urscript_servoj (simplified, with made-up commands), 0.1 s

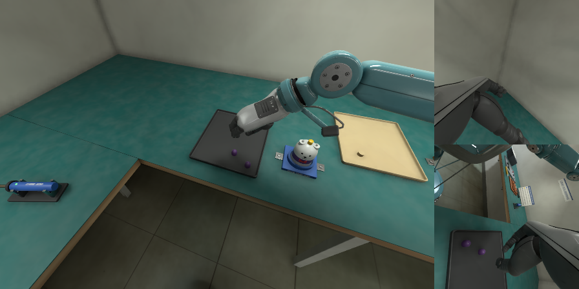R joints 107 37 -89 104 106 -48 -59, 537 -26 93, 41 19 -89, -37 93 3, 6, tips 16 31 123, 16 62 124, 6 44 73. L joints 153 42 -84 117 74 -98 144, 530 152 432, 69 -45 -56, -57 -82 -4, 96, tips 15 12 123, 21 -106 124, 4 -106 125. Torso joints 159. Base. Camera 215 8 407, 66 7 -75, 10 -99 0
right: servoj([1.8728, 0.6510, -1.5505, 1.8221, 1.8513, -0.8325, -1.0280])
right: rq_move(238)
right: set_thumb([0.016, 0.031, 0.123])
right: set_index([0.016, 0.062, 0.124])
right: set_middle([0.006, 0.044, 0.073])
left: servoj([2.6694, 0.7299, -1.4695, 2.0367, 1.2894, -1.7089, 2.5063])
left: rq_move(0)
left: set_thumb([0.015, 0.012, 0.123])
left: set_index([0.021, -0.106, 0.124])
left: set_middle([0.004, -0.106, 0.125])
set_torso([0.159])
set_base([0.000, 0.000, 0.0000])

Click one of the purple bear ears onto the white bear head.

right: servoj([1.8288, 0.6176, -1.5922, 1.8246, 1.7682, -0.7587, -1.0129])
right: rq_move(225)
right: set_thumb([0.016, 0.027, 0.125])
right: set_index([0.015, 0.067, 0.126])
